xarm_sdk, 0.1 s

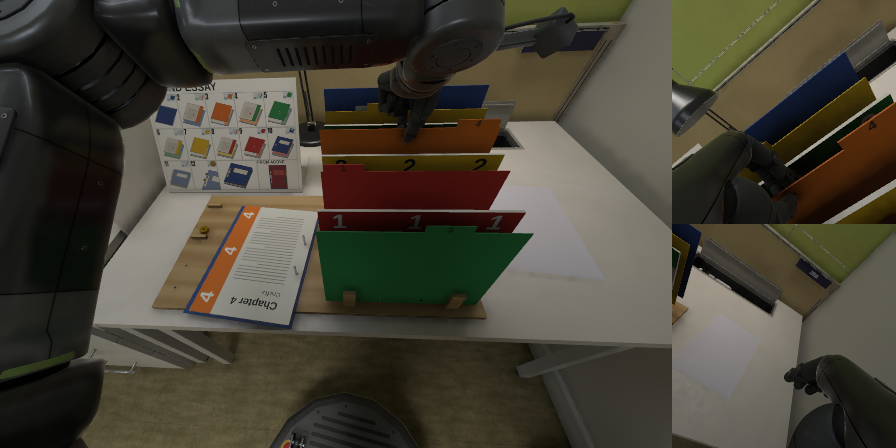R 370 -479 384, 0 0 -100, 100 0 0, 96, tips 15 -12 123, 21 106 124, 4 106 125, -13 107 122, -28 104 102. L 560 -11 276, 13 2 -99, -98 -17 -13, 0, tips 16 -42 122, 23 -54 124, 6 -55 123, -10 -42 56, -22 -42 51. Base. Head 13 40. Camera 165 16 497, 62 17 -76, 22 -98 -4
right.set_servo_cartesian([370.1, -478.9, 383.9, 179.9, -0.2, 90.0])
right.set_gripper_position(850)
right.move_thumb(14.9, -12.0, 123.1)
right.move_index(21.1, 105.6, 124.2)
right.move_middle(3.9, 106.3, 125.3)
right.move_ring(-12.5, 106.7, 121.6)
right.move_little(-28.2, 104.4, 102.2)
left.set_servo_cartesian([560.4, -10.6, 275.8, -172.5, -0.2, -80.0])
left.set_gripper_position(0)
left.move_thumb(15.7, -42.5, 121.9)
left.move_index(22.7, -54.0, 124.0)
left.move_middle(6.3, -54.7, 123.4)
left.move_ring(-10.3, -42.0, 56.3)
left.move_little(-21.9, -41.6, 51.1)
base.move(0.0, 0.0, 0.0)
head.move(12.7, 39.7)

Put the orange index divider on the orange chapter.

right.set_servo_cartesian([370.2, -478.7, 383.7, 179.9, -0.1, 90.0])
left.set_servo_cartesian([557.6, 18.1, 305.3, -179.6, 0.0, -80.2])
left.move_thumb(16.6, -54.2, 117.0)
left.move_index(21.6, -47.4, 121.3)
left.move_middle(5.9, -50.1, 121.3)
left.move_ring(-10.1, -41.9, 56.3)
left.move_little(-21.5, -41.5, 51.1)
base.move(-0.1, 0.2, 0.0)
head.move(12.8, 39.8)
